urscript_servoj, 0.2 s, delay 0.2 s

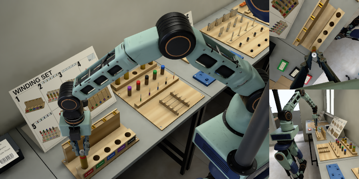R joints -64 47 -2 84 2 50 90, 301 505 157, 1 -1 -100, -49 -87 0, 19. Torso joints 428. Base. Camera -303 677 1049, 60 -39 -70, -54 -84 1
servoj([-1.1115, 0.8136, -0.0436, 1.4623, 0.0313, 0.8694, 1.5744])
rq_move(220)
set_torso([0.428])
set_base([0.000, 0.000, 0.0000])

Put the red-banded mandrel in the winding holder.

servoj([-1.1096, 0.8734, -0.0418, 1.4633, 0.0351, 0.8077, 1.5717])
rq_move(255)
